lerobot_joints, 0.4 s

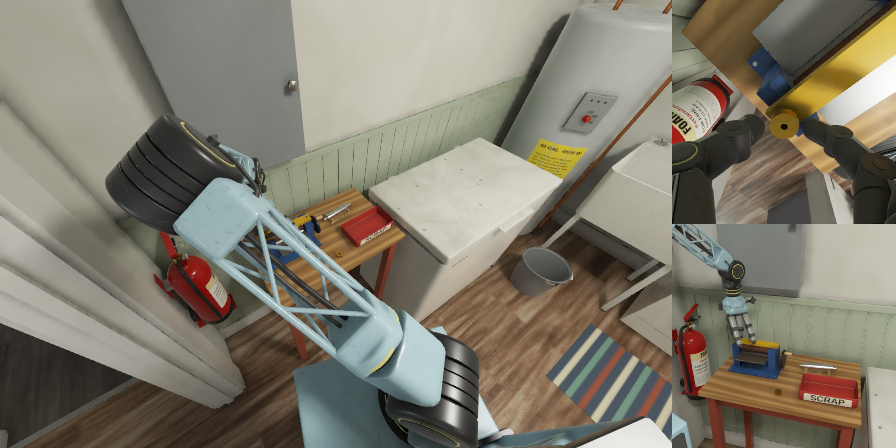R joints -53 49 -43 98 43 50 106, 699 277 162, 0 1 -100, -42 -91 -1, 35, tips 0 -30 176, 30 122 159, 0 28 178, -30 119 162. Torso joints 567. Camera 16 182 917, 64 -18 -75, -27 -96 0
{"j1.pos": -52.9, "j2.pos": 49.4, "j3.pos": -43.0, "j4.pos": 97.8, "j5.pos": 43.0, "j6.pos": 50.5, "j7.pos": 106.1, "grip.pos": 23, "thumb_x.pos": 0.0, "thumb_y.pos": -30.4, "thumb_z.pos": 176.0, "index_x.pos": 30.3, "index_y.pos": 122.5, "index_z.pos": 159.0, "middle_x.pos": 0.0, "middle_y.pos": 28.2, "middle_z.pos": 178.5, "ring_x.pos": -30.3, "ring_y.pos": 118.9, "ring_z.pos": 162.0, "t1.pos": 567.3}

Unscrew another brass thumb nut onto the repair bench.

{"j1.pos": -57.8, "j2.pos": 53.9, "j3.pos": -51.7, "j4.pos": 97.5, "j5.pos": 51.1, "j6.pos": 55.4, "j7.pos": 143.3, "grip.pos": 17, "thumb_x.pos": 0.0, "thumb_y.pos": -25.4, "thumb_z.pos": 176.0, "index_x.pos": 30.3, "index_y.pos": 125.2, "index_z.pos": 156.4, "middle_x.pos": 0.0, "middle_y.pos": 22.2, "middle_z.pos": 178.5, "ring_x.pos": -30.3, "ring_y.pos": 124.4, "ring_z.pos": 156.4, "t1.pos": 566.7}
